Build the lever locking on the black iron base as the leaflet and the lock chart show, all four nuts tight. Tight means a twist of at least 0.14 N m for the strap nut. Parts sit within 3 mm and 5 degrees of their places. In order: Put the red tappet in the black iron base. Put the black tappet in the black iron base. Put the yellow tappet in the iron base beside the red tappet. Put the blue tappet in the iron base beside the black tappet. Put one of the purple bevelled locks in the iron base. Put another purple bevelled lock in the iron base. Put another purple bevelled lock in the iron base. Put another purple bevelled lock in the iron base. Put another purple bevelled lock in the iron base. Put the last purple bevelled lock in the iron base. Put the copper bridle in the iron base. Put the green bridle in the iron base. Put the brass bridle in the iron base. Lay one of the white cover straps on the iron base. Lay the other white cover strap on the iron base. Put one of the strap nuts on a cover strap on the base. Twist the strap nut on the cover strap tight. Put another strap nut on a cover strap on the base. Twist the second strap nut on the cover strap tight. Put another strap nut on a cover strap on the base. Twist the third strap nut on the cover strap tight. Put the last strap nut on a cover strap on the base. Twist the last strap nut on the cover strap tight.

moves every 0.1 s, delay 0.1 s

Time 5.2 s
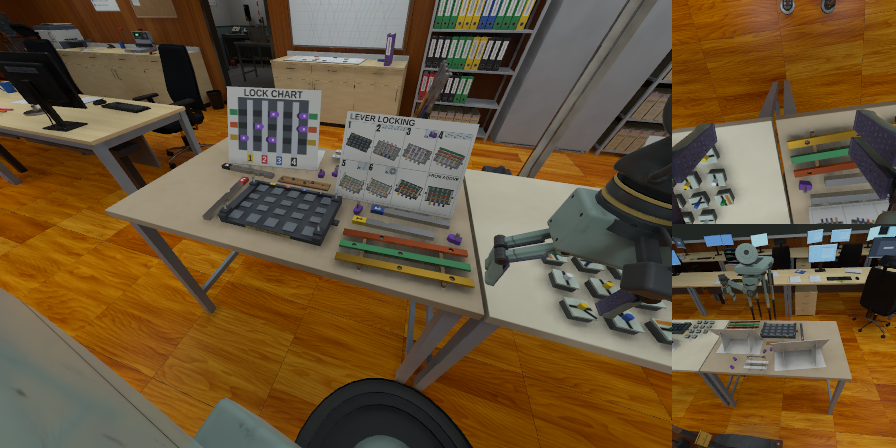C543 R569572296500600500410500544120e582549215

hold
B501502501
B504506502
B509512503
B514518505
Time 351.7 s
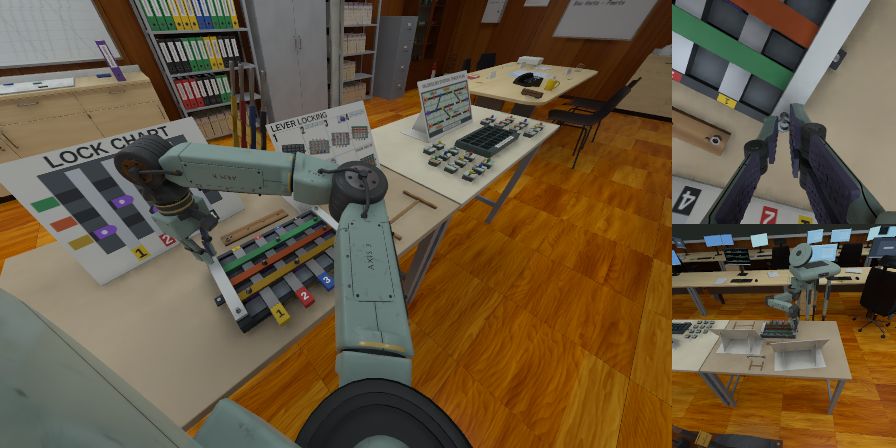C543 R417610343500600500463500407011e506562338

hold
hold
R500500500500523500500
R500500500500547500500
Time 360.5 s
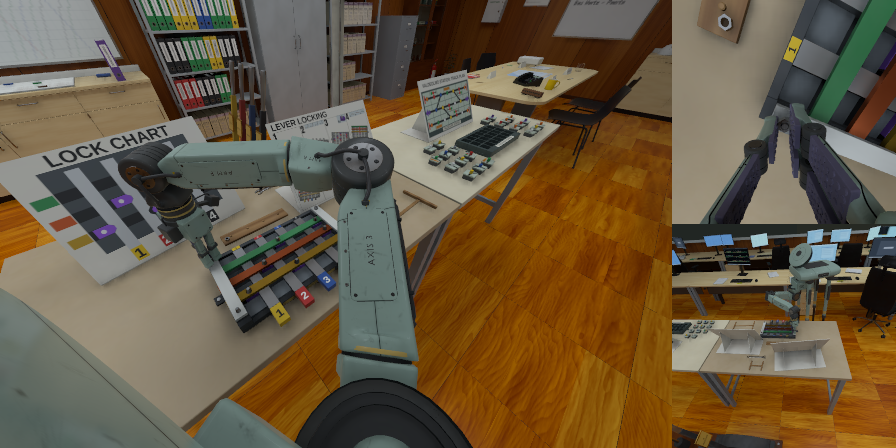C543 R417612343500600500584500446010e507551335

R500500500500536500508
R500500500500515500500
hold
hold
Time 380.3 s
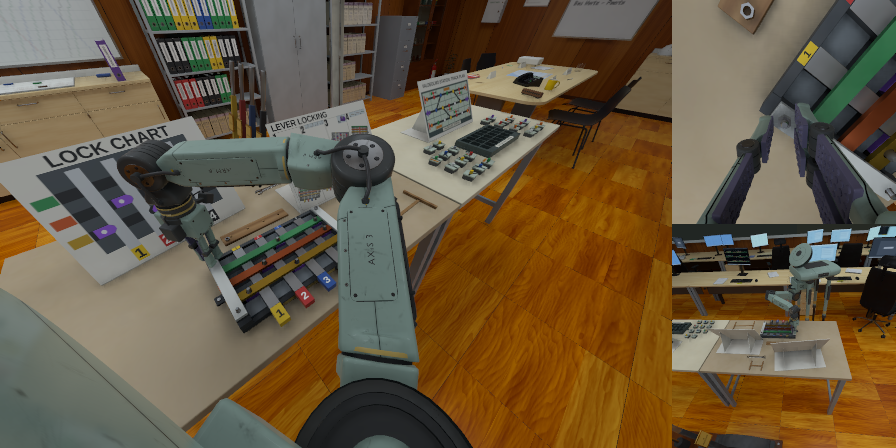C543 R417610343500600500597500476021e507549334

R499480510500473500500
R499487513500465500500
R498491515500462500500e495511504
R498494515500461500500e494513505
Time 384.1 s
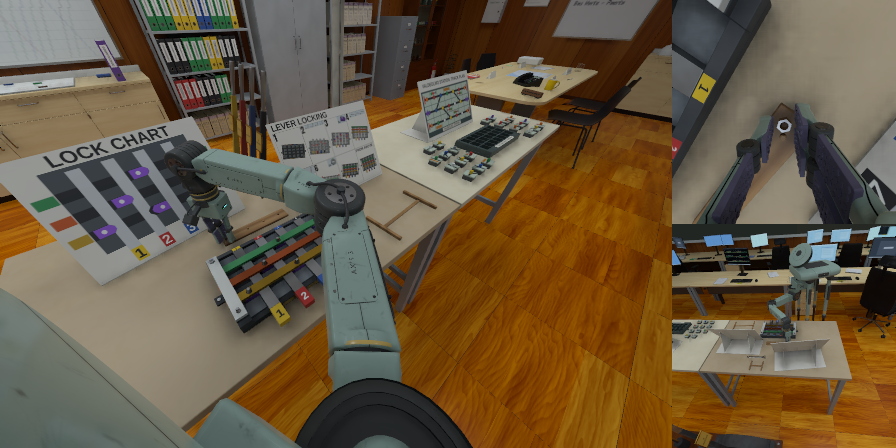C543 R414623371500600500403500525020e498572339

hold
hold
hold
hold
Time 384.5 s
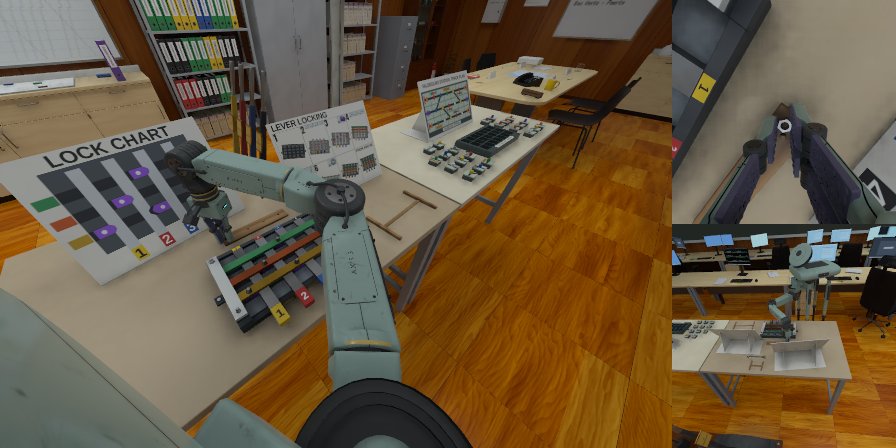C543 R414623371500600500403500525012e498572339

hold
hold
hold
hold
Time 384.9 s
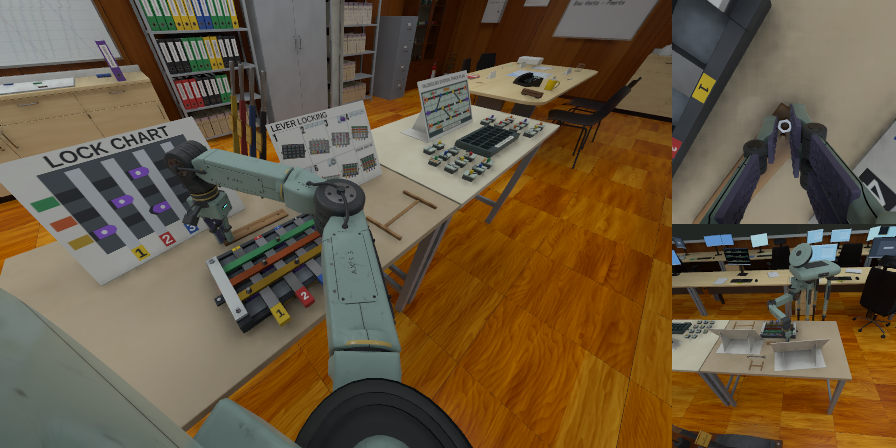C543 R414623371500600500403500525011e498572339

hold
R500491500
R500480500500498500500
R500464499500490500500
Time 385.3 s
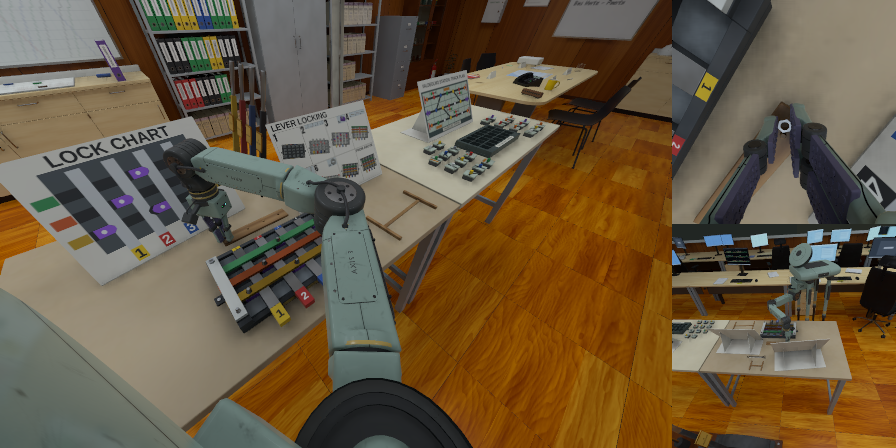C543 R414621371500600500403500525011e498571339

R502454495500481500500
R510457480500471500500e513474496
R519467463500462500500e529477496
R525484451500457500500e536490498
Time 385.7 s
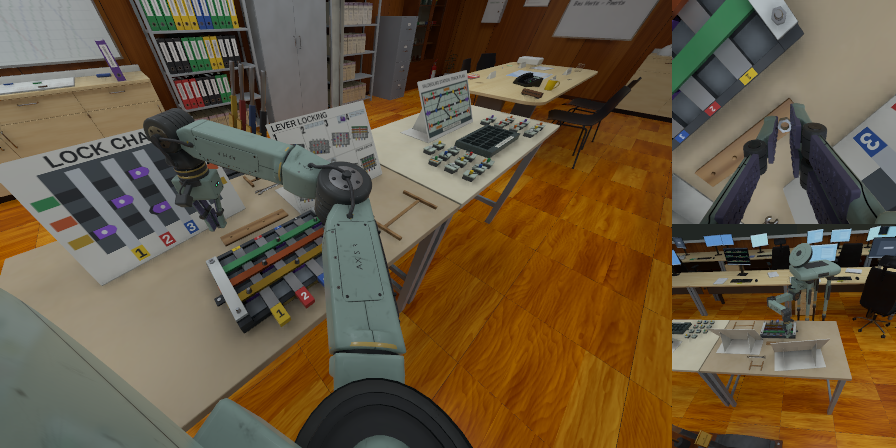C543 R417604366500600501400500492011e499562338

R527495447499454499500e538488495
R529501444499451499500e537492495
R530501442499450499500e533500496
R528501444498453499500e527508498
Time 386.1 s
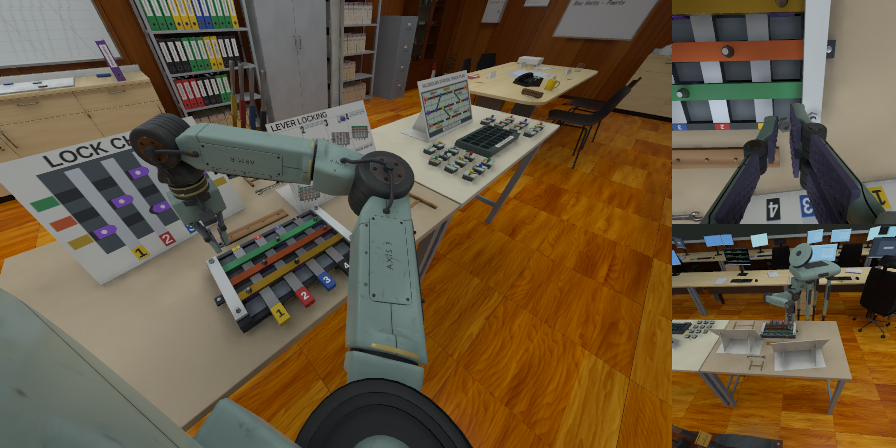C543 R428601343499600502427501431011e515557336

R528501443498455499500
R528500445499461499500
R527502448499467499500
R520505460499479499500
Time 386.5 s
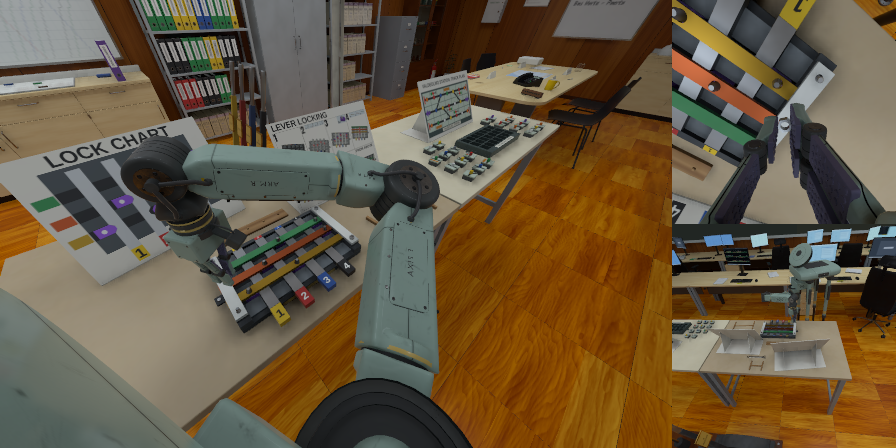C543 R440601320500600502480501402011e526560335

R513507473498490499500
R506505487
R503502495
hold
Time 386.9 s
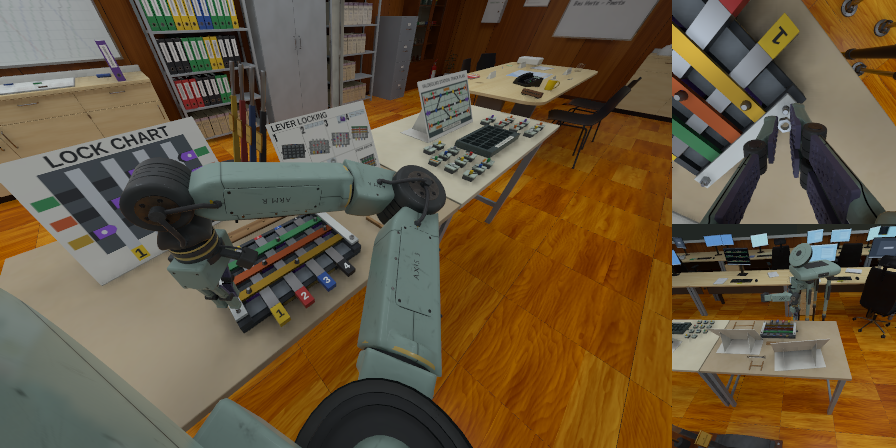C543 R444603311500600500494500400011e529562335

hold
R499511500
R500522500
R500522500
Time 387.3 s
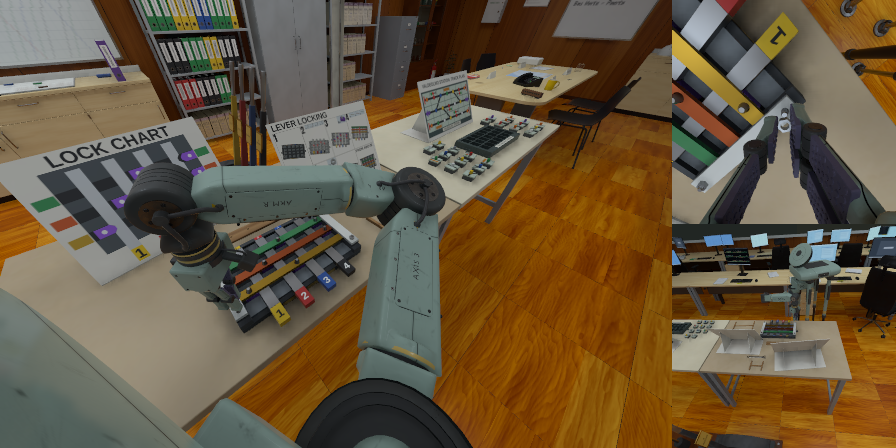C543 R444606311500600500494500400011e529563335

R500516500
R500509500
hold
hold
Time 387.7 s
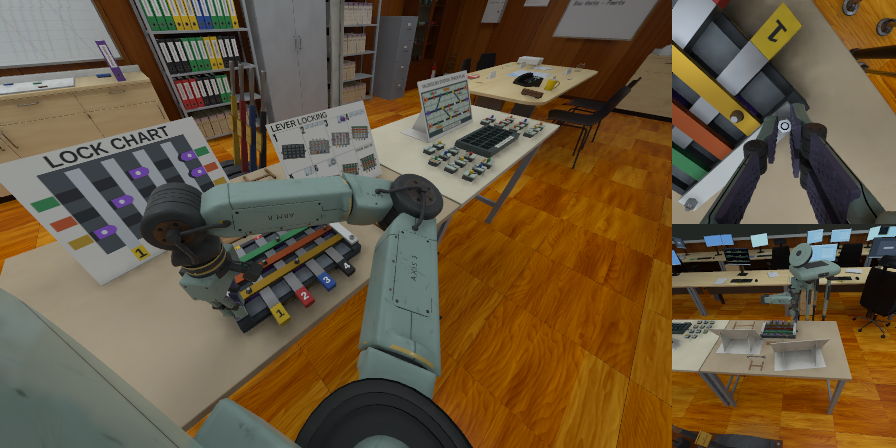C543 R445612311500600500493500400011e530567335

R500500500500523500500
R501500500500547500500
R501500499500557500500
R501500499500558500500
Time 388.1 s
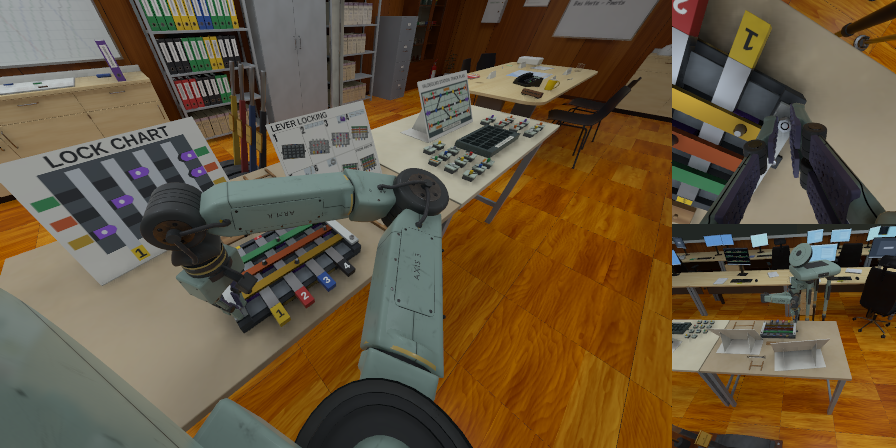C543 R445612311500600500452500412011e531564335

R500500499500557500500
R500500499500557500500
R500500499500558500500
R500500499500558500500e501488495
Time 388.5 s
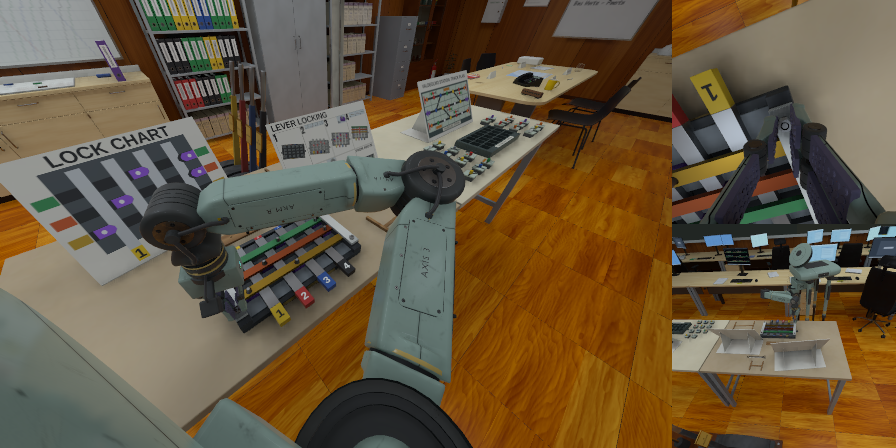C543 R445612310500600500403500476011e532554332

R500500499500558500500e501493497
R500500499500557500500e500500500
R500500499500558500500e500497499
R500500500500558500500e499503501
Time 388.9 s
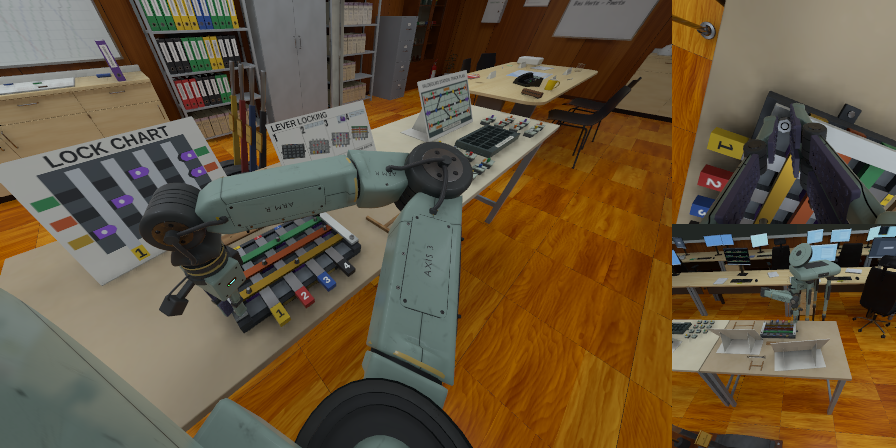C543 R445612310500600500417500556011e533550330

R500500500500557500500e499501500
R500500500500558500500e499503501
R500500500500557500500e499500500
R500500500500557500500e498503501
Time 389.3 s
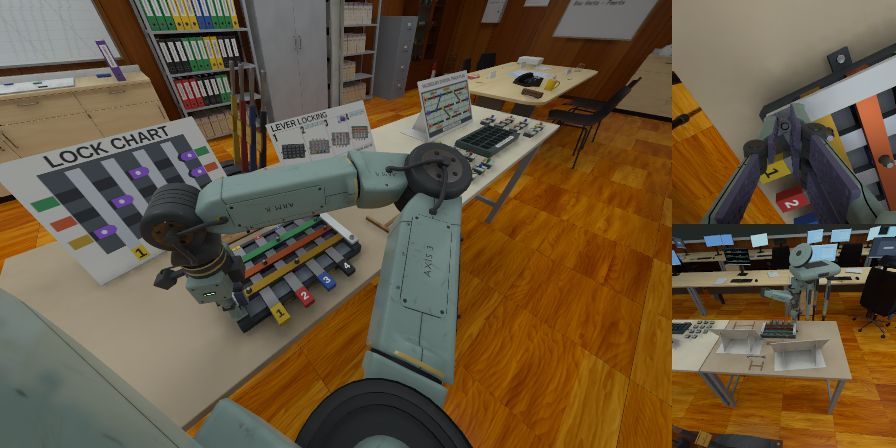C543 R445612310500600500486500599011e533550330

R500500500500558500500e499498499
R500500500500558500500e498501500
R500500500500559499500e499498500
R500500500500558500500e499500500
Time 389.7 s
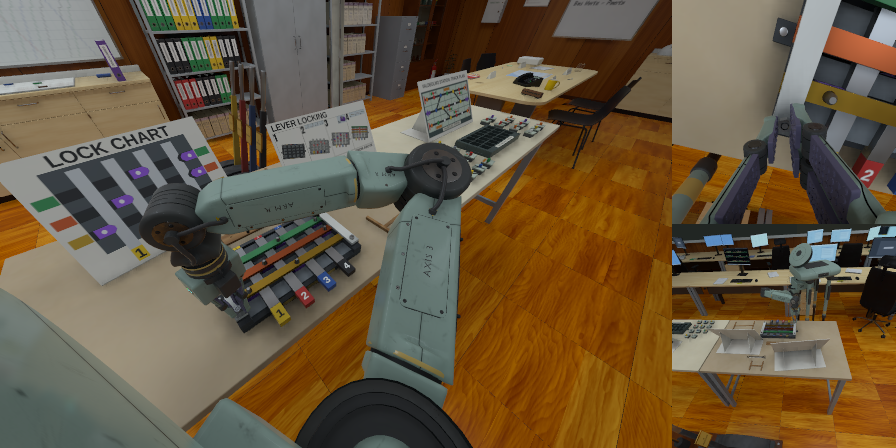C543 R444612310500600500564500577011e533550330

R500500500500558500500e500497499
R500500500500558500500e499500500
R500500500500558500500e499498499
R500500500500557500500e499501500
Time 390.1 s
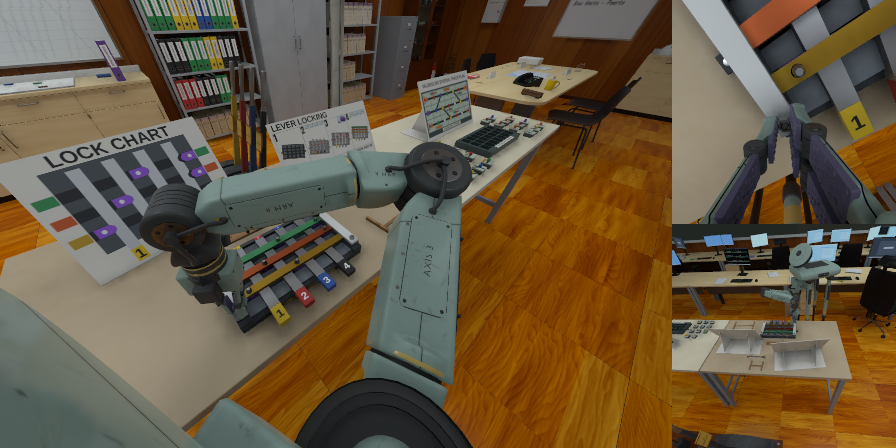C543 R444612310500600500600500503011e533550330

R500500500500558500500e500493497
R501500500500554500510
R500500500500535500507
hold
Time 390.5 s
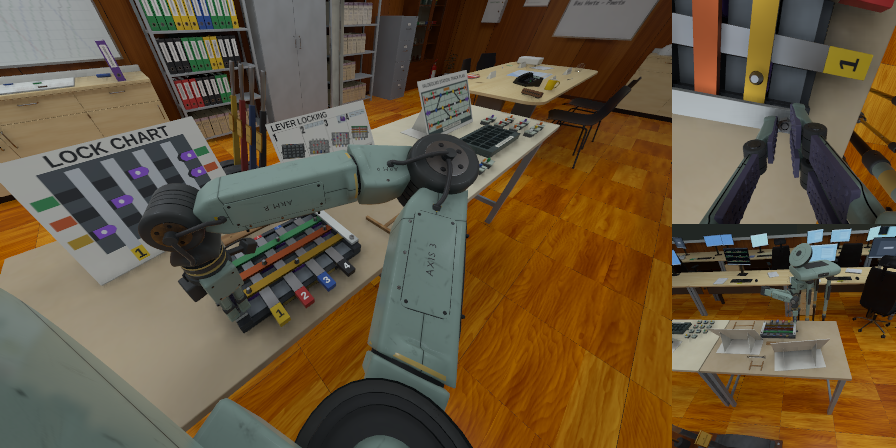C543 R444612310500600501573501431014e533546328

R500500501499502500500
R500500500500496500500
R500500500500475500500
R500499499500452500500e498525511
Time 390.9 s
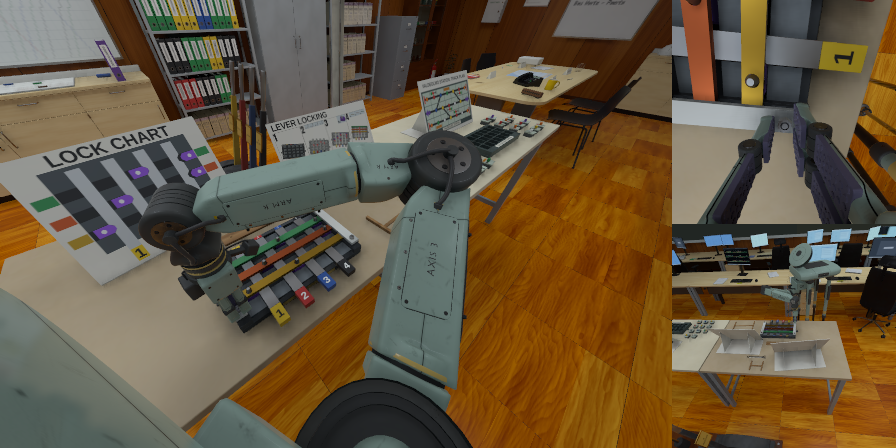C543 R444612310500600500574500433018e533545328

R500499500500441500500
R500500500500438500500
R500501499500439499500
R500500499500439500500e494525508
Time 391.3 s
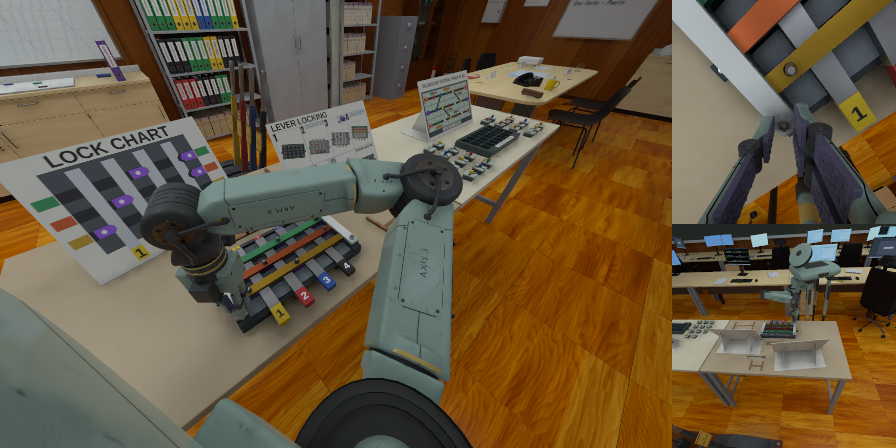C543 R444612310500600500599500511018e532556332

R500500500500439500500
R500500500500438500500e497514504
R500500500500438500500e498504501
R500500500500437500500e502499500
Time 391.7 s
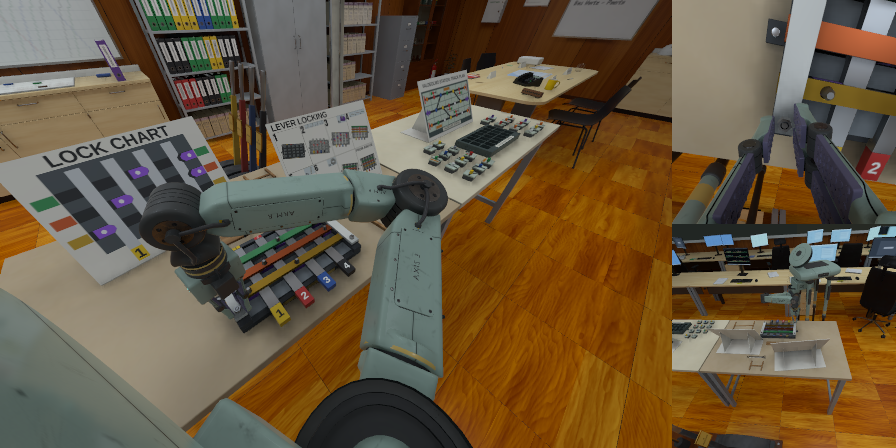C543 R444611310500600500554500584018e530564335

R500500500500439500500e500499500
R501500500500439500500e500501500
R501501500500439500500e502501500
R500500500500438500500e499500500
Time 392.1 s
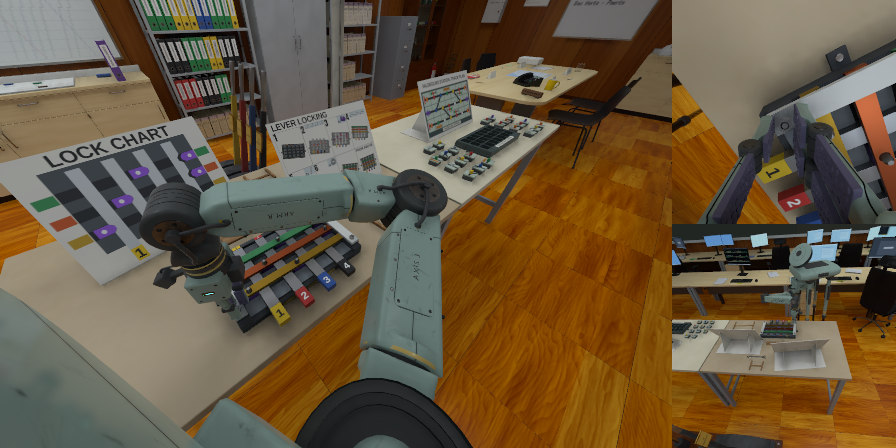C543 R445611310500600500469500595018e530564335

R500500500500437500500e500496499
R500500500500439500500
R501500501500438500500e502501500
R500500500500438500500e499501500
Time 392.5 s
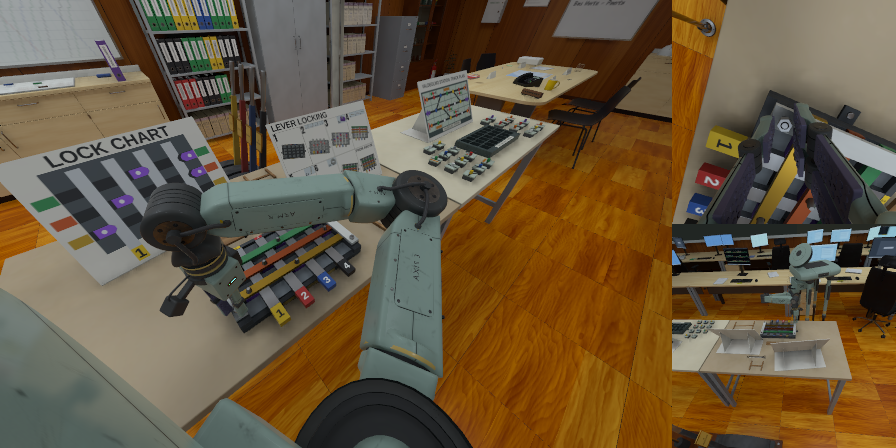C543 R445612310500600500406500534018e530565335

R500500500500438500500e501493498
R499500500500438500500
R500500501500437500500e500500500
R500500500500438500500e499501500
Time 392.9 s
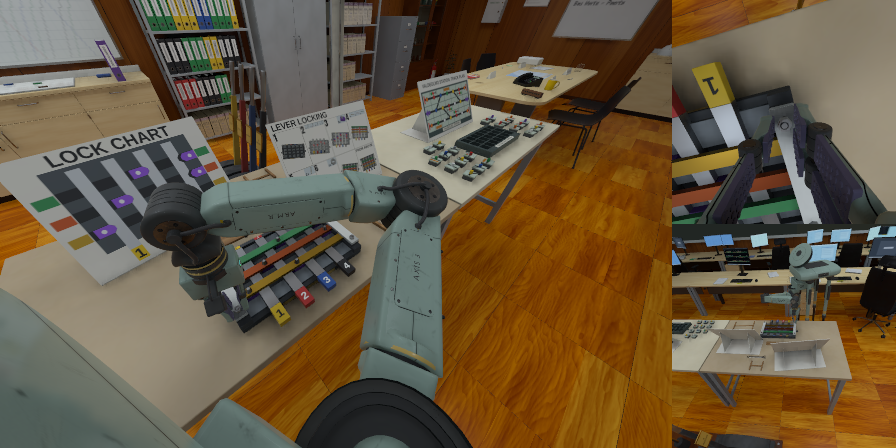C543 R445612310500600500410500457018e531565335

R500500500500438500500
R500500500500442500481
R500500501500464500500
hold
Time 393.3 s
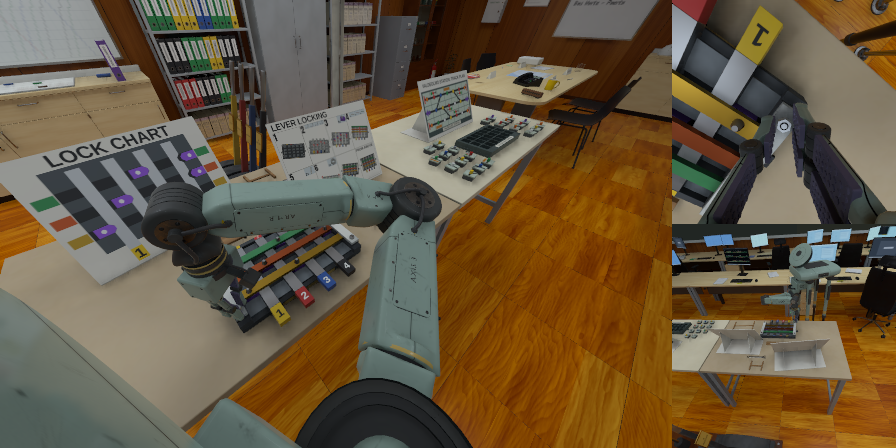C543 R445611310500600500482500402014e530569336

hold
hold
hold
hold
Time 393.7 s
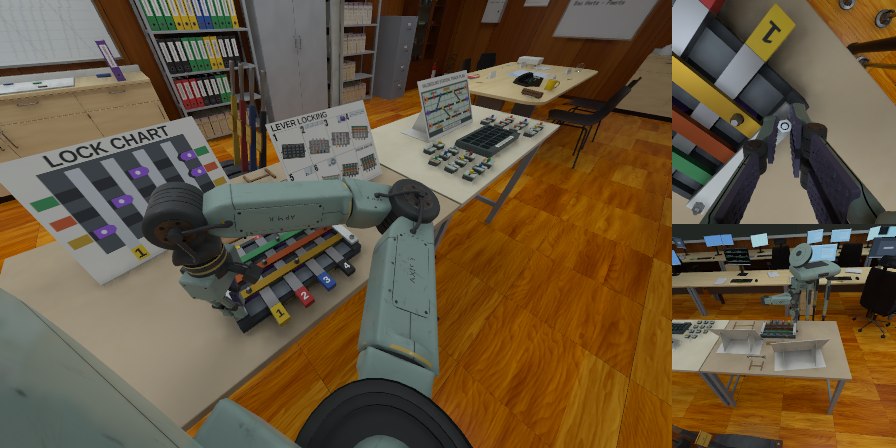C543 R445612311500600500487500401012e529570336

hold
R500500499500504500500
R500500499500524500500
R500500499500547499500
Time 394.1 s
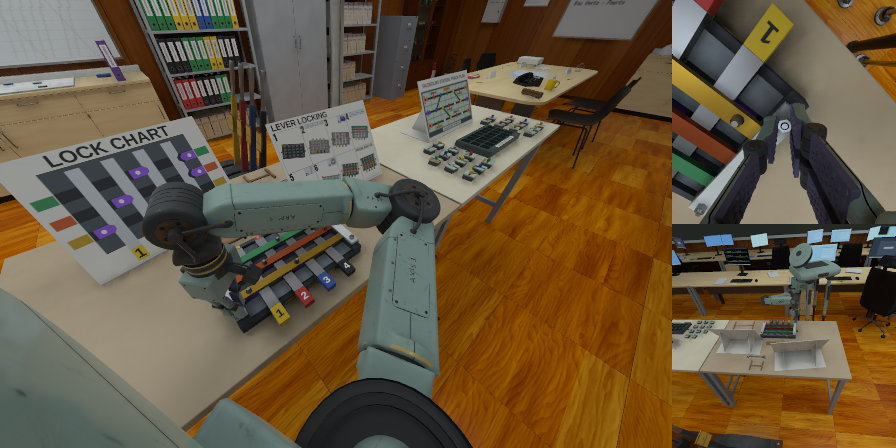C543 R445612311500600500481500402011e529570336

R500500499500559499500
R500500500500561500500
R500500500500561500500
R500500500500562500500
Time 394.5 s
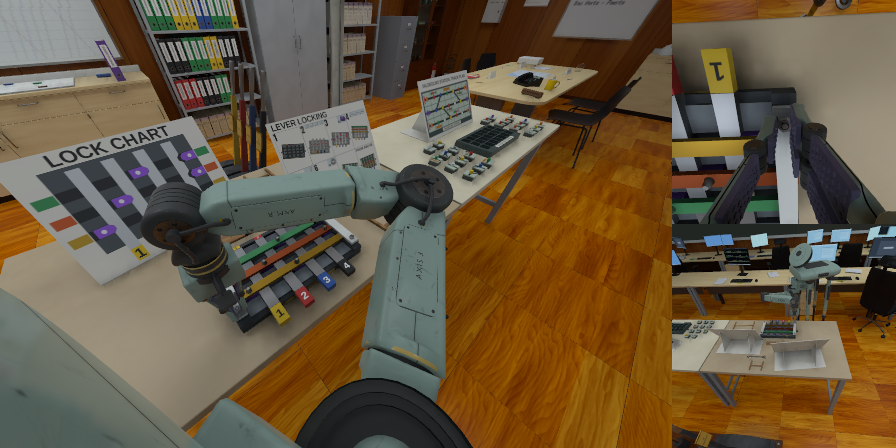C543 R445612310500600500414500449011e531561334

R500500500501561500500
R500500500501562500500
R500500500500561500500e501489496
R500500500500563500500e499502501
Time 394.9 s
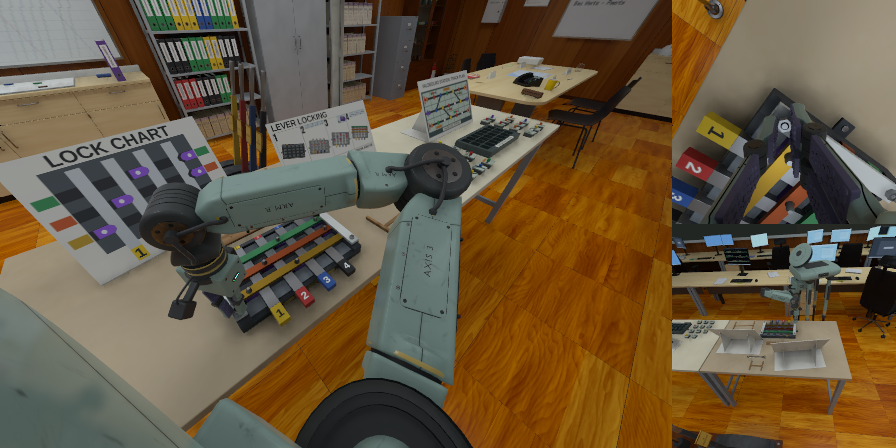C543 R445612310500600500406500535011e533551330

R500500500500563500500e499502501
R500500500500561500500e499500500
R500500500500561500500e500496498
R500500500500561500500e499501500
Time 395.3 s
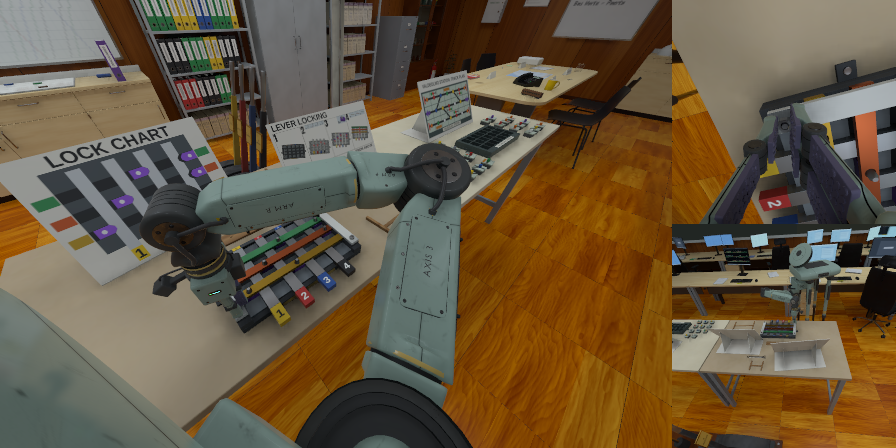C543 R445612310500600500469500595011e533551330

R500500500500561500500e499500500
R500500500500562500500e499502501
R500500500500561499500e499496499
R500500500500561499500e499501501
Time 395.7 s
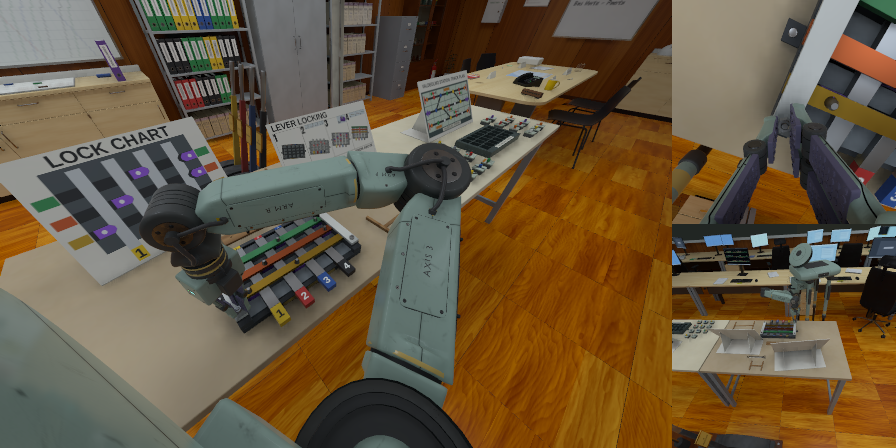C543 R444612310500600500555500584011e533551330

R500500500500562500500e500502501
R501500500500562500500e500501500
R501500500500562500500e499503501
R501500500500562500500e500499499
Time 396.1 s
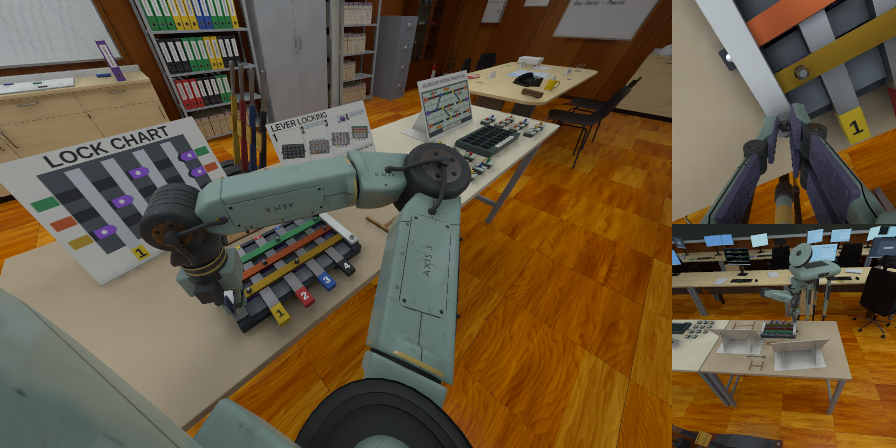C543 R444612310500600500600500509011e533550330

R500500500500562500500e500495498
R500500500500557500510e500495498
R500500500500537500507
R500500500500514500500e499500500
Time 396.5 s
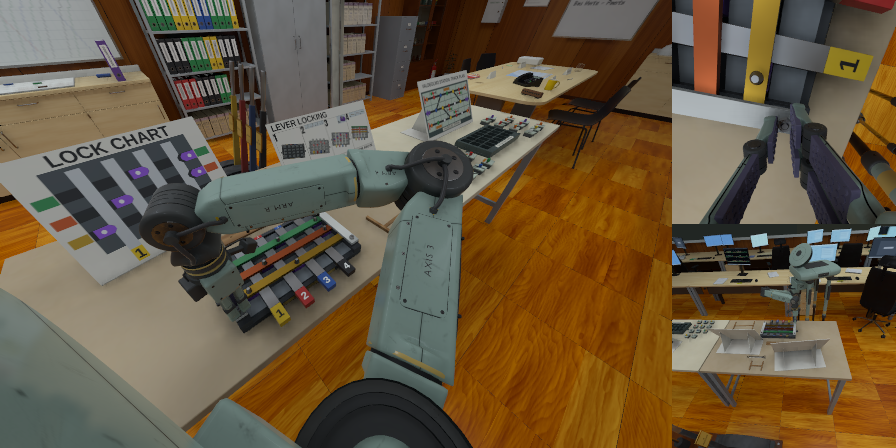C543 R444612311500600500573500432013e533550330

hold
R500500500
hold
hold
R500500500500475500500
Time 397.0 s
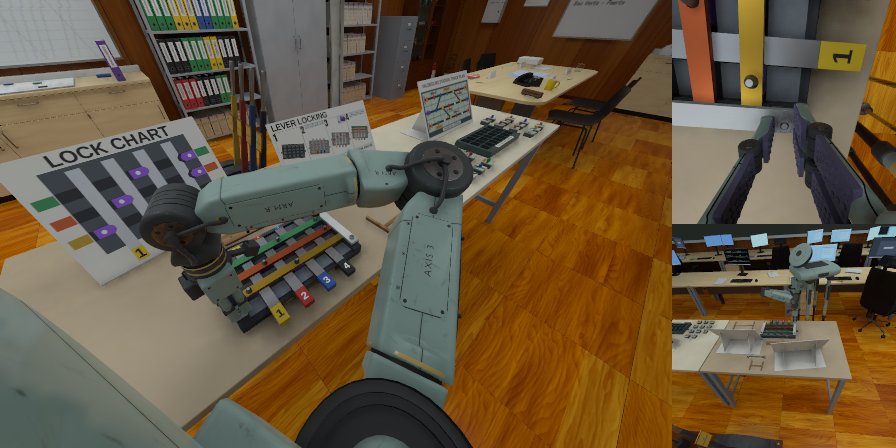C543 R444612311500600500569500428019e533550330

R500500500500450500500
R500500499500439500500e495528510
R500500499500438499500
R500500500500438499500
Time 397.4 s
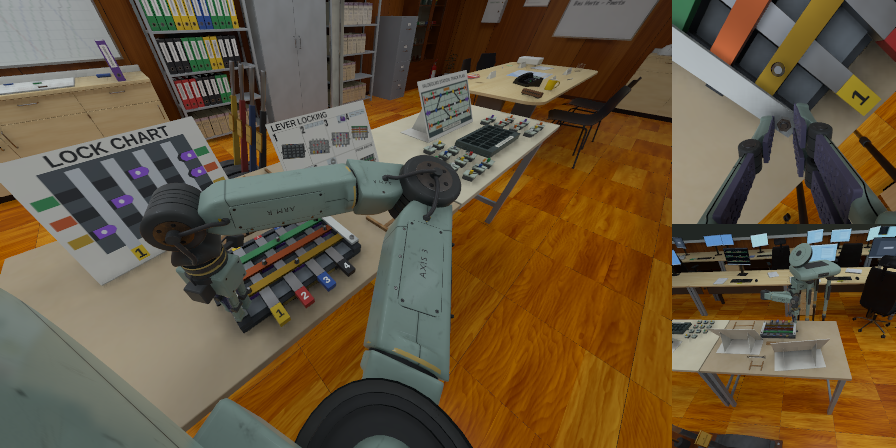C543 R444612310500600500599500488019e532556332

R500501500500439500500
R500500500500439500500e498510503
R500500500500437500500e498507502
R500500499500439500500e501499500
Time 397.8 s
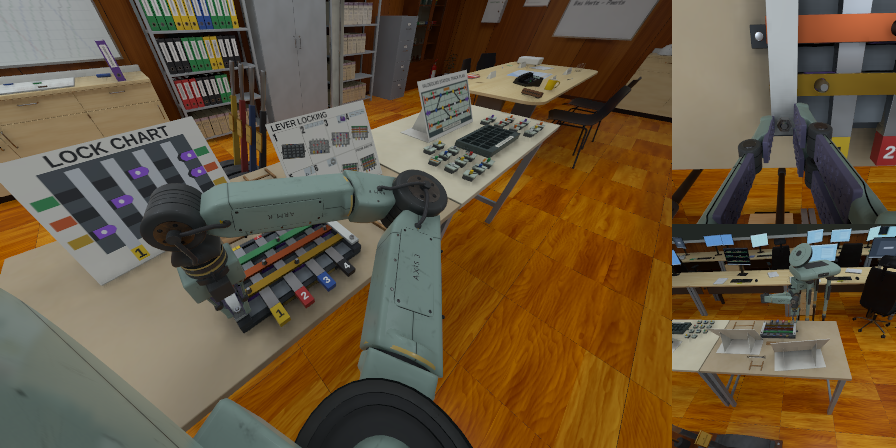C543 R444612310500600500571500571019e530565335

R500501499500439500500e500500500
R501500500500438500500e501494498
R501500500500438500500e500499499
R501500501500438500500e500502500
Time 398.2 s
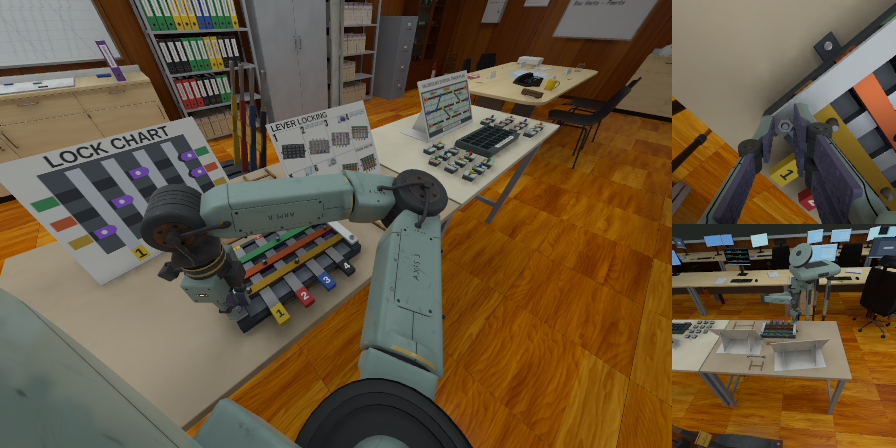C543 R444612310500600500501500600019e530564335

R500500500500438500500e499501500
R500500500500438500500e500497499
R500500500500438500500e500497499
R500500500500438500500
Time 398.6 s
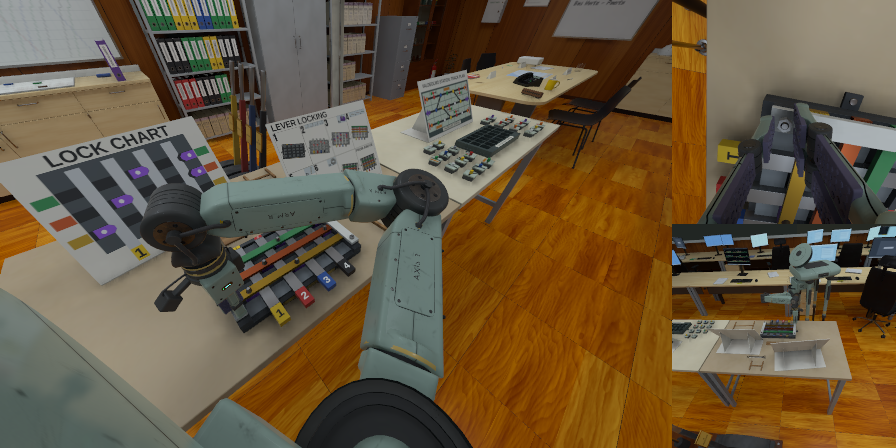C543 R445612310500600500415500553019e531564335

R500500500500439500500e500500500
R500500500500438500500e500500500
R500500501500439500500e502496499
R500500500500439500500
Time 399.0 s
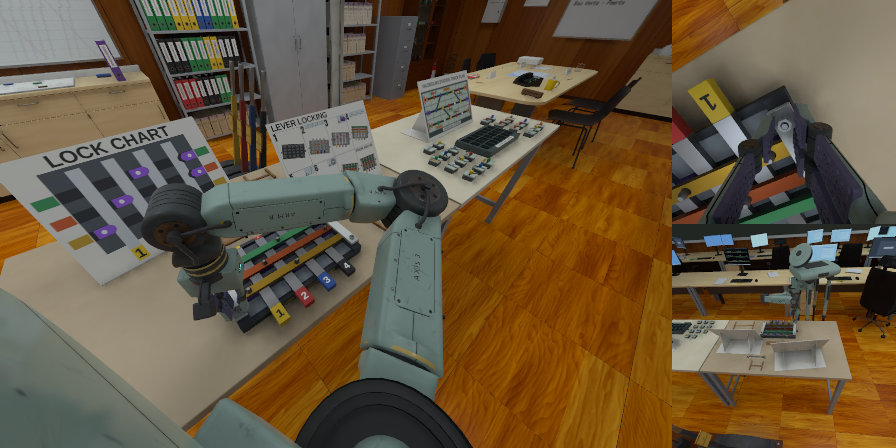C543 R445612310500600500405500467019e531565335

R500500501500438500500e499497499
R500500500500438500500e500500500
R500500500500442500481
R500500500500462500500
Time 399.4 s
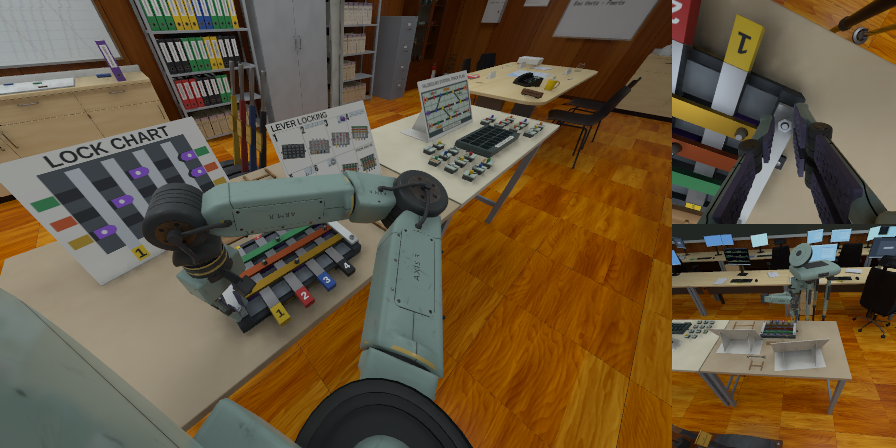C543 R445612311500600500465500406018e531565335

hold
hold
hold
hold
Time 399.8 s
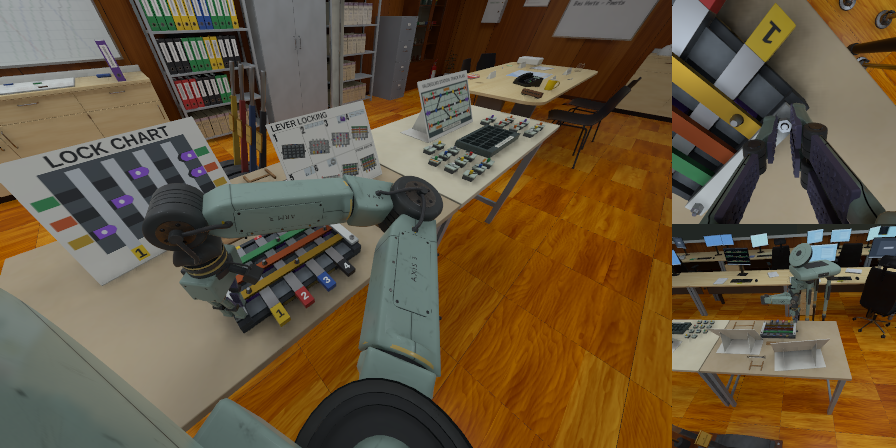C543 R445612311500600500487500401012e530568336

hold
hold
R499500499500504500500
R500500499500525500500
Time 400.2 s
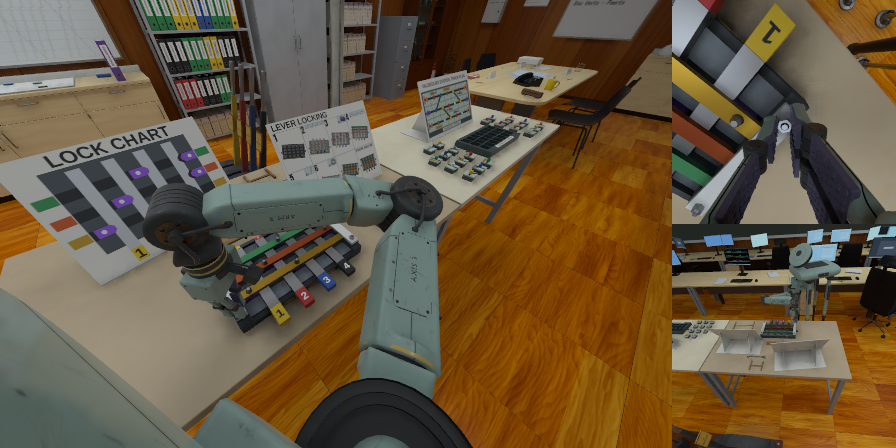C543 R445612311500600500487500401012e530568336

R500500499500547500500
R500500500500559500500
R500500500500561500500
R500500500500563500500
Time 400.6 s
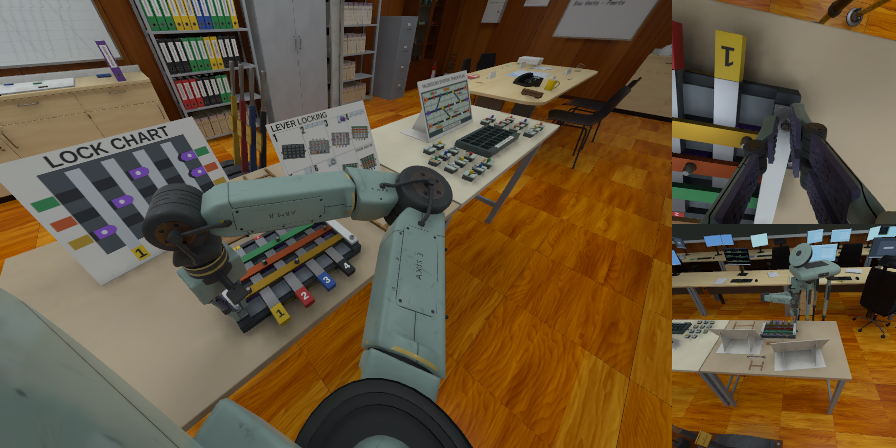C543 R445612310500600500428500431011e531562334

R500500500500561500500
R500500500500563500500
R500500500500561500500e500488495
R500500500500562499500e499498500
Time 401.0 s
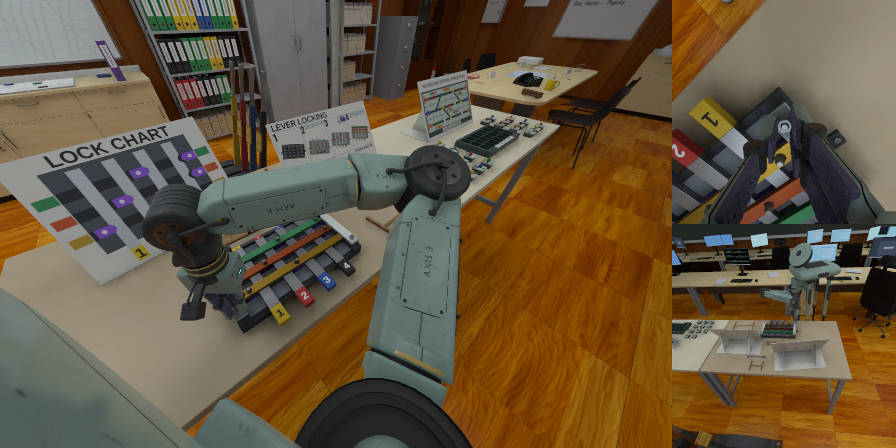C543 R445612310500600500401500514011e533552330

R500500500500562499500e498501501
R500500500500563500500e499498499
R500500500500562500500e500498499
R500500500500561500500e499502501
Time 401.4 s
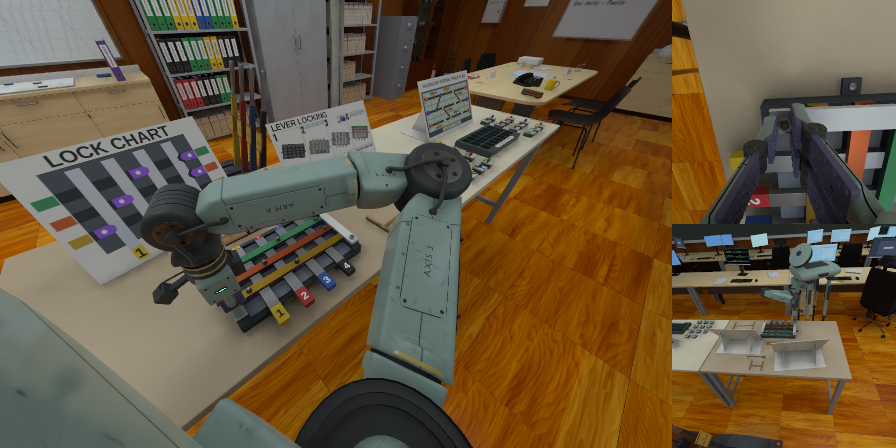C543 R445612310500600500449500586011e533551330

R500500500500562499500e499498500
R501500500500561499500e499499500
R501500500500562500500e500497498
R501500500500561500500e500501500
